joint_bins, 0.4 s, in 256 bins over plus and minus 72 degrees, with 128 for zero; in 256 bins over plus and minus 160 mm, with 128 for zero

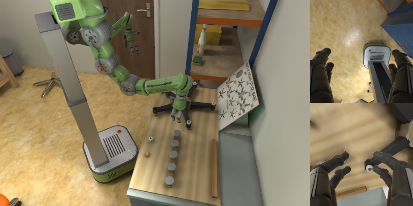R joints 48 7 26 82 118 150 41, 377 -521 124, 0 0 -100, 87 50 0, 52, tips 18 -34 147, 18 34 146, -18 34 146, -18 -33 146. L joints 13 -33 78 66 124 143 -159, 426 274 164, 0 0 -100, 0 -100 0, 126, tips 18 74 147, 18 -74 147, -18 -74 147, -18 74 147. Torso joints 842. Base. Camera -110 -1147 991, 33 64 -70, 88 -48 -2

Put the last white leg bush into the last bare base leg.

128 132 124 125 131 124 131 106 128 128 128 128 128 128 128 128 128 128 128 128 125 131 127 126 127 128 130 255 128 128 128 128 128 128 128 128 128 128 128 128 128 80 170 128
